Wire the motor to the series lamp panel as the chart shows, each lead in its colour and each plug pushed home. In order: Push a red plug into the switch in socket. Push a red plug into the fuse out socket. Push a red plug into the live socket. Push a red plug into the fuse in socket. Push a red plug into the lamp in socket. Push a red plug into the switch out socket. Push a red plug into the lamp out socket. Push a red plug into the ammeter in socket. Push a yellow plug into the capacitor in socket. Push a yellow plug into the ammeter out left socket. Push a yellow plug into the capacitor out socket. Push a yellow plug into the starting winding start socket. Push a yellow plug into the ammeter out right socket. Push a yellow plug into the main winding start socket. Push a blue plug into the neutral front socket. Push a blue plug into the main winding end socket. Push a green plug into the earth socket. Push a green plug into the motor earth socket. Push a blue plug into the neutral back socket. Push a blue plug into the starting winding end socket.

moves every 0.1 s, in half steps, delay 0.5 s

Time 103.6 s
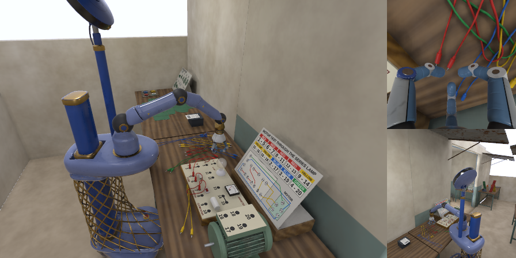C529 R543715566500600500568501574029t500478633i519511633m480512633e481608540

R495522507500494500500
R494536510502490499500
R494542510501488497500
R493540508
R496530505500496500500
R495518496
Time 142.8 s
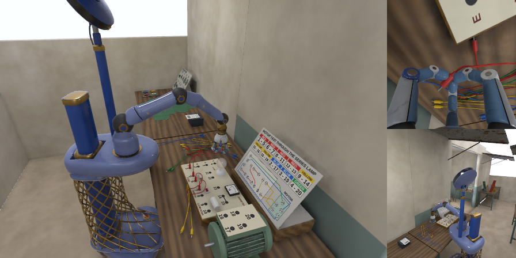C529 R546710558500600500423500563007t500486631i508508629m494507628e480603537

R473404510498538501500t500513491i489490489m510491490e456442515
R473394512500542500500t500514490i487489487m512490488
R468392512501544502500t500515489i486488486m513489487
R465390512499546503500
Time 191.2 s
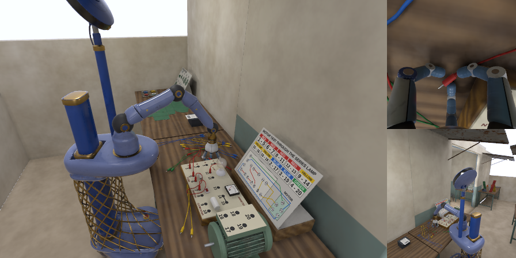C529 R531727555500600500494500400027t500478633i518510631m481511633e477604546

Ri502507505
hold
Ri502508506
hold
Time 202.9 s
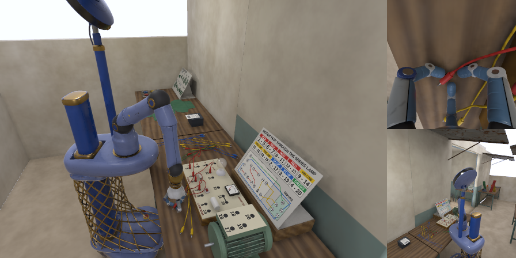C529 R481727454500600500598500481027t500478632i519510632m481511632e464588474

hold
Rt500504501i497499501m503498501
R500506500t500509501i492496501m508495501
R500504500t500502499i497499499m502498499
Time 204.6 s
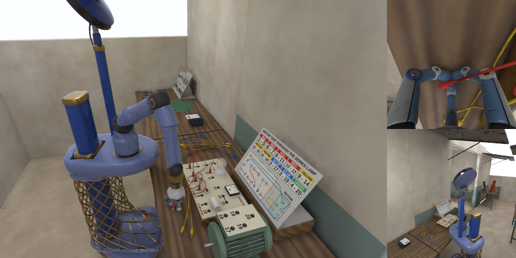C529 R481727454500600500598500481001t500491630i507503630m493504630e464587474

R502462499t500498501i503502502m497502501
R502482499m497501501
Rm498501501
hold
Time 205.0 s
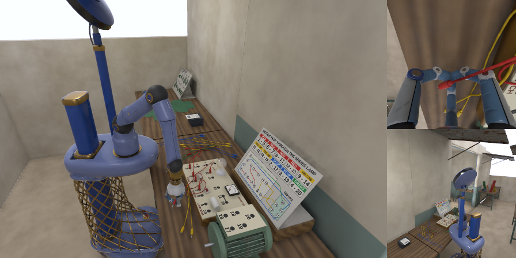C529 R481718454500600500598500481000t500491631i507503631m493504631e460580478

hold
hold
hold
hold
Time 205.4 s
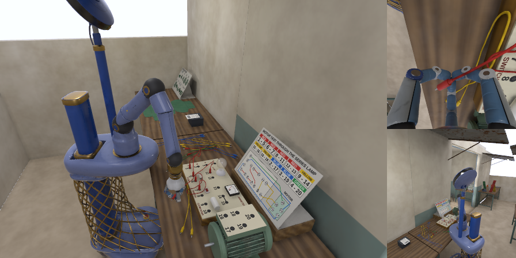C529 R481713454500600500598500481005t500489632i509505632m491505632e458577481

R498522501
R497544499
R499558498
R500558500
R498542501
R498522501
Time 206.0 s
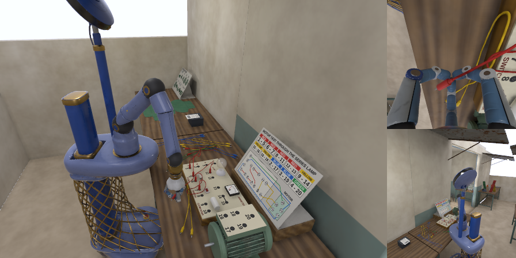C529 R481713454500600500598500481006t500489632i509505632m491505633e459578480

R500508500
hold
hold
hold
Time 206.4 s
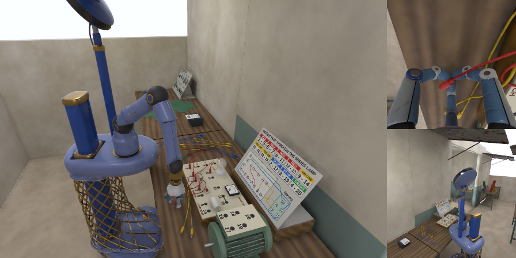C529 R481724454500600500598500481006t500489632i510505632m491505633e463585475

hold
Rt500497500i502502500m497502500
Rt500491500i507504500m492504500
Rt500489500i509505500m491505500
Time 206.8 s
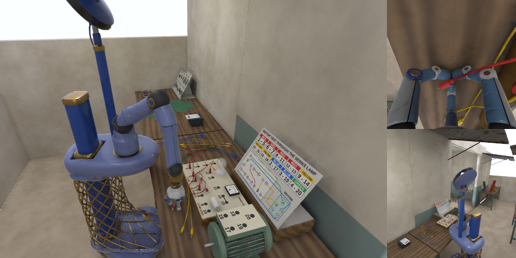C529 R481727454500600500598500481006t500489632i510505632m491505633e464587474

Rm493504500
Rt500497500
Ri502501500
hold
hold
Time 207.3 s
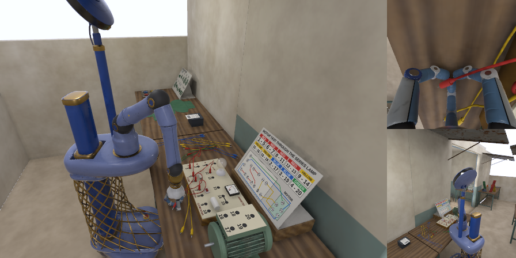C529 R481727454500600500598500481016t500483632i513508632m486508632e464587474

hold
hold
hold
hold
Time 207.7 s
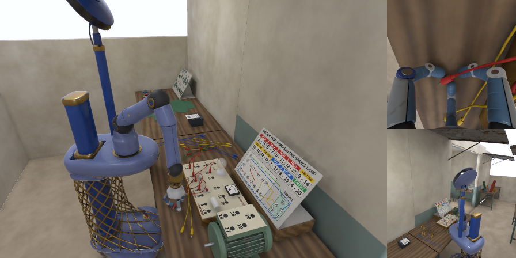C529 R481727454500600500598500481028t500478632i519511632m481511632e464587474

R500498500
R500488500
R500476500
R498462501
R498454501
R500460500
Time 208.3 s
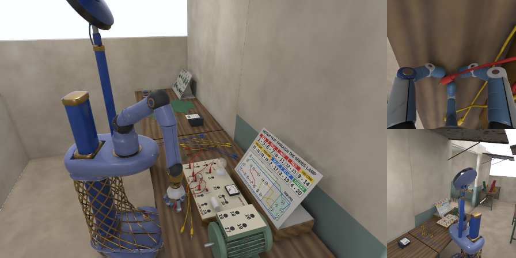C529 R481727454500600500598500481028t500478632i519511632m481511633e464587474

R500472500
R500484500
hold
hold
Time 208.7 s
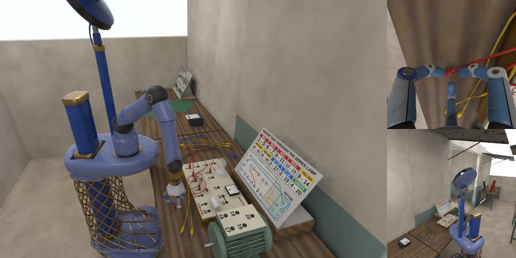C529 R481719454500600500598500481028t500478632i519511632m481511632e461581477

hold
hold
R498496496
R496494493
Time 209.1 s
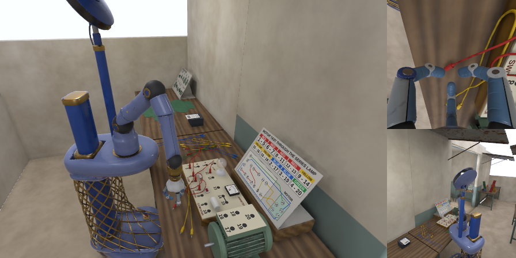C529 R481715454500600500598500481028t500478632i519511632m481511632e459578479

R495496491
R494500489
R496502493
R498504496
R499502498498500501500
hold
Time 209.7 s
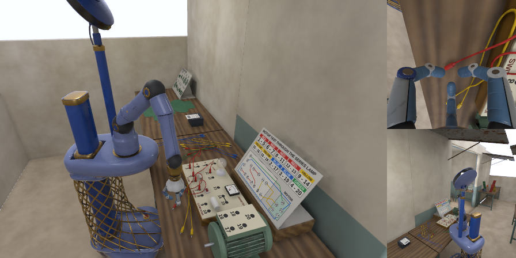C529 R480715453500600500598500481028t500478632i519511632m481511632e458578479

hold
hold
hold
R501508502507504496500
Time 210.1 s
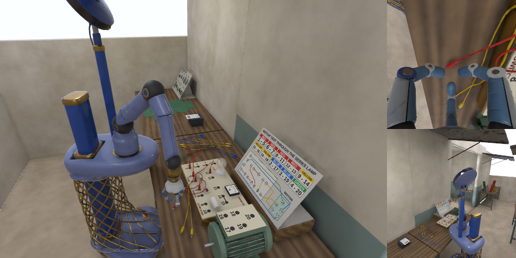C529 R479715452500600500598500481028t500478632i519511632m481511632e459579478

R504518503512510493500
R506528503519514490500
R507534505523516488500e477532431
R506532503518512491500e483532443
R504530503511508494500e489528458
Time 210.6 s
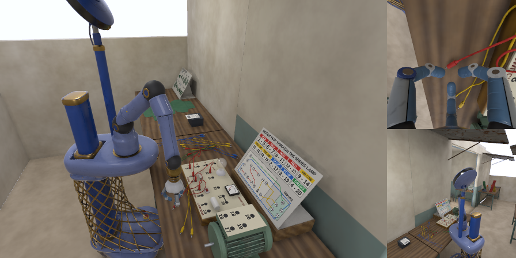C529 R480715452500600500598500481028t500478632i519511632m481511632e458579477

R501522502505504497500e495520473
R500514500e499512485
R500508500e499506494
Re499502498
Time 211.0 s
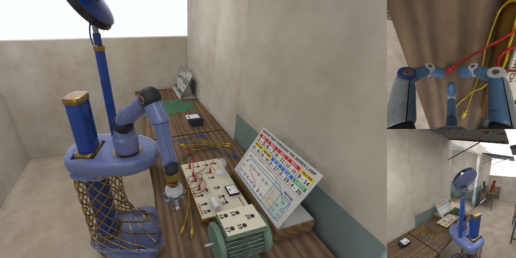C529 R481722453507599513596497471028t500478632i519511632m481511633e455585465

hold
hold
hold
Rt500503500i498499500m502499500
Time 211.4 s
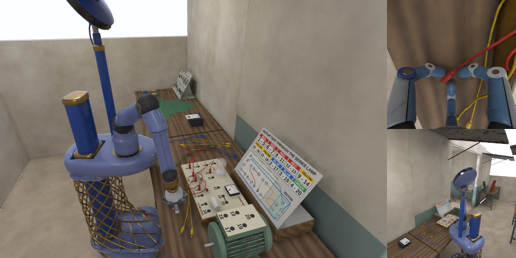C529 R481726453509598516595497468028t500478632i519511632m481511633e454588461

Rt500509500i493496500m507496500
Rt500502499i498499499m502499499
Rt500507496i490494494m510495494
Rt500513491i483490486m517490486
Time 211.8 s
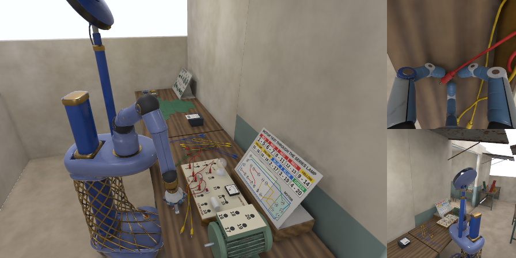C529 R481726453509598516595496468028t500478632i519511632m481511632e454588461

Rt500517488i479488481m521488481
Rt500516489i482489484m517488485
Rt500516490i484489487m514489488
Rt500513492i488491491m510491492
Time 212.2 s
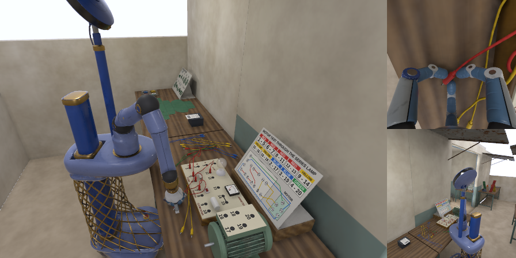C529 R481726453509598516595496468018t500484632i515509632m485509632e454588461

Rt500512494i489491493m508491494
Rt500513493m509491493
hold
hold
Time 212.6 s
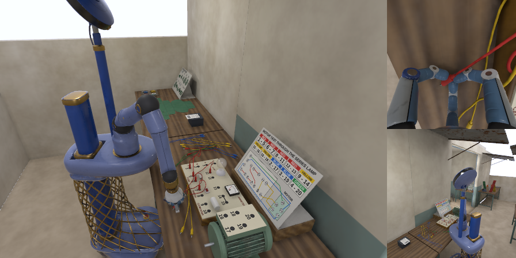C529 R481726453509598516595496468006t500486630i508507627m494507627e454588461

R500498500t500513492i489491492m508492493
R500494500t500512493i490492493m507492494
R500488500498500501500i491492493m506492494
R501480502495500503500t500511494i492492494m506493495
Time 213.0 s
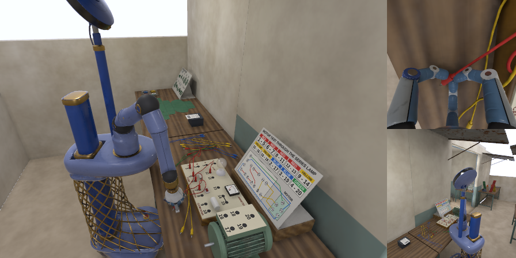C529 R481726453509598516595496468007t500486632i508507629m495507629e454588461

R501458502488500507500i492493494m505493495
R501438502480500513500t500510494i493493495
R501438502480500513500t500511493
R504452503484500508500i492492494m506493495
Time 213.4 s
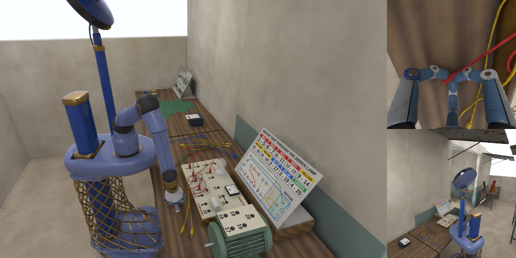C529 R481725453509598516595496468007t500486633i508507630m494507629e454587462

R502474499491500505500t500512492i491492493m507492494
Rt500511493i492493494m505493495
R500500500499500503500t500509494i494494495m504494496
Rt500509495i495494496m503494497
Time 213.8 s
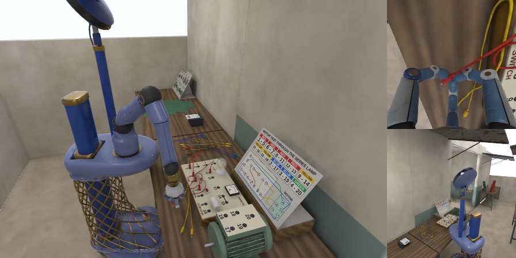C529 R481715453503600506595499469007t500486633i508507630m494507630e457578477

hold
R500498500
R505490502505498497500m503495497
R513478507511494494500t500509495i495495497
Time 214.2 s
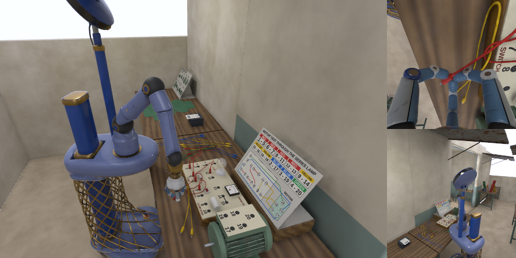C529 R481711453501600500595500469007t500486633i508507630m494507630e458576482

R526460511522488490500
R541444517534482484500
R555436523544478476500i494494496
R567434528551474468500t500510494i494493495m504494496
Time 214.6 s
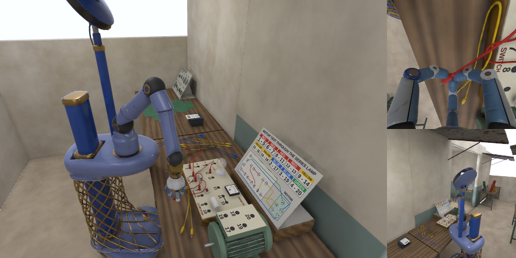C529 R482711454500600501595500469007t500485634i508507631m494507630e458576482

R572448529555474464500i493493495e480534429
R574468528556474461500
R569502527551478459500
R558532524545484460500i494494495
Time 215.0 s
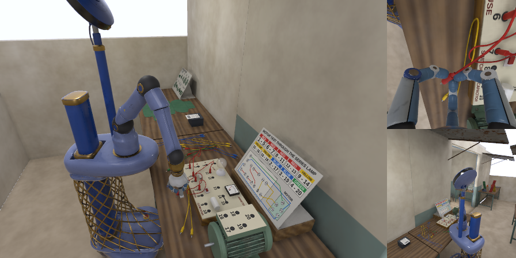C529 R488701457508598519598497478008t500486634i508508631m494507630e449573475

R544550519536488470500t500509494
R533556514524492478500i494494496
R519544510513496486500i495494496m503494497
R507526505507500492500
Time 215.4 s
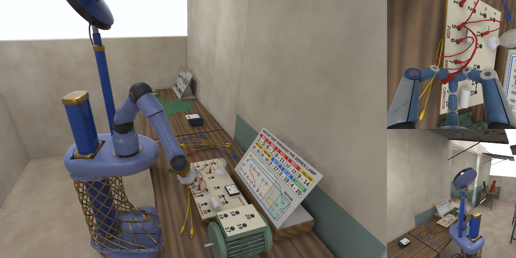C529 R504692465522579556597478493007t500486634i508507631m494507630e448583460

Rt500508495i496495497m502495498
R500504500
hold
hold
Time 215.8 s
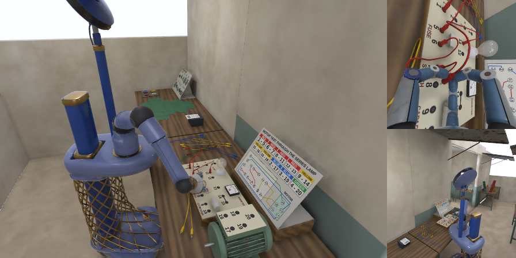C529 R513701469530560574592461494007t500486634i508508631m494507630e451602448

hold
R498512492
R497522486
R501520488
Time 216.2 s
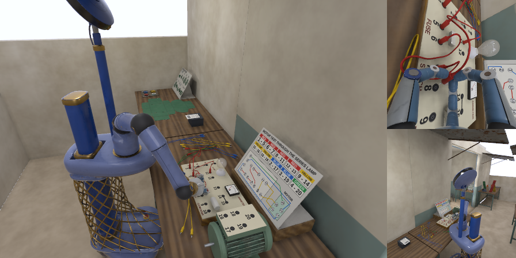C529 R513703469531558576591459493008t500485634i508508631m494507631e450603447

R505512497
R509508504
R509508504
R505508502
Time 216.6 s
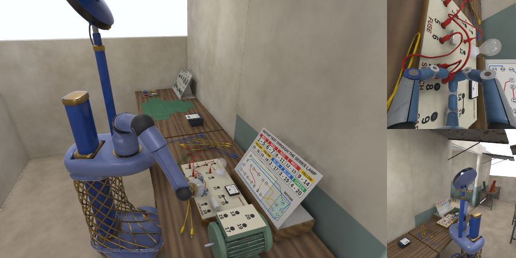C529 R513706468531558576591459493008t500485634i508508631m494507631e451606446

hold
R500502500
Ri495494496
R500502500t500509495m503495497
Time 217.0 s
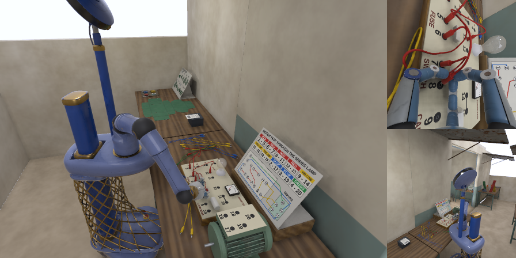C529 R514708467531558575591459493008t500485634i508508632m494507631e452608446

hold
hold
hold
hold
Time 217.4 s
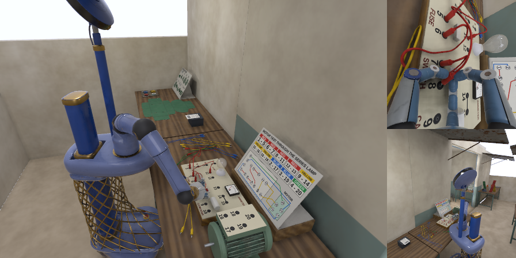C529 R515709468531558575591459493008t500486634i509508632m494507631e452608446

hold
hold
Rt500508495i496495496m501495498
Rt500507496i496495497
Rt500508495
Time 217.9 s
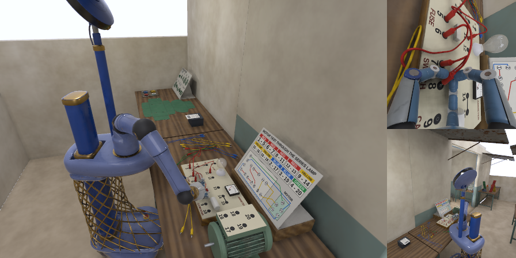C529 R514709468531558575591459493008t500486634i509508632m494507630e452609446

Ri495494496m502495498
hold
hold
Rm502495497
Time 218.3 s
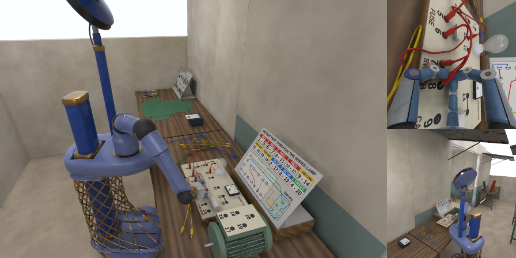C529 R515709468531558575591459493008t500486634i509508632m494507630e452609446

Rt500507496i497495497m500496499
Ri496495497
Rt500508495i495494496m502495498
Rm503494497
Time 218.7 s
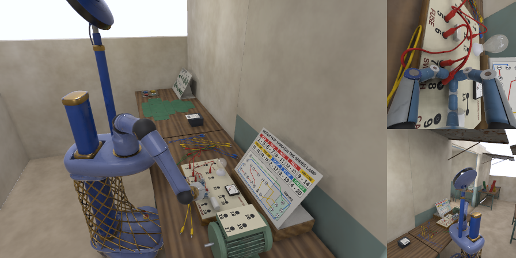C529 R515709468531558575591459493008t500486634i509508632m494507631e452609446

hold
R501500497m502495498
R497500495
R495498491497498504500
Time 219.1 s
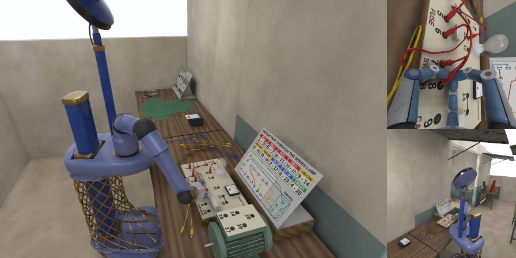C529 R515709468531558575591459493008t500486634i509508632m494508631e452608446

R495498487493498508500m502495497
R498498488483496516500
R499500489471492527500
R502500492465490532500
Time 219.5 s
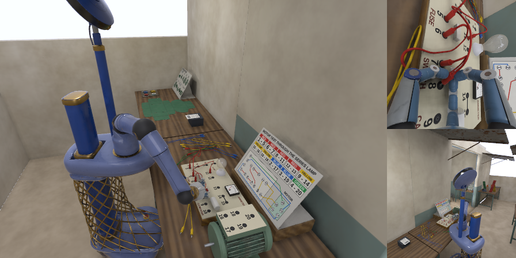C529 R514709467531558575591459493008t500486634i509508632m494507631e452608446

R505498493461492532500
R505498493456494528500
R507498496453496523500
R506498499450496517500i497496498m500492497
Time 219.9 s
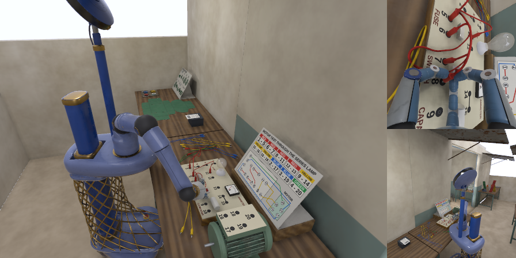C529 R513708465525566571594467498008t500486634i509508631m495508631e454606449

R504498500450496513500t500506496i499498500m498493499
R504498498451498506500t500507496i498498498m499492498
R503498496453500500500i497498498
R503498496461500498500m500491498
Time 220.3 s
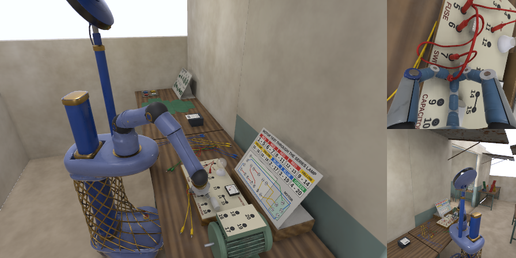C529 R514709463503589545599491510007t500486634i508506631m495509630e465595467

R504500495476500497500
R503502494487500498500t500506497i499500500m500492498
Rt500505497i501501500m499493498
R500502500498500501500t500504497i502502501m498495499
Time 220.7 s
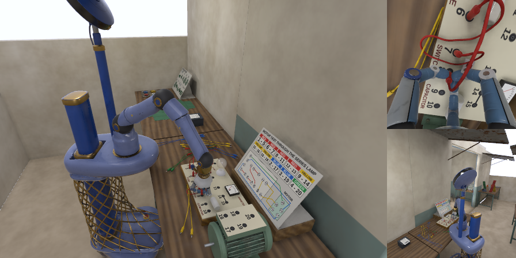C529 R515709462499599512599500513006t500487634i507504630m494509631e469587484

hold
Ri501501501
hold
Rt500505497m500495499
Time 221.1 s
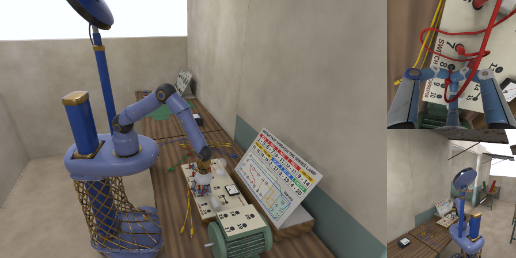C529 R515709461500600500599500513005t500486634i506503630m494509631e470585490

R500500504
R500500513
R501502515
R500504509i499500500
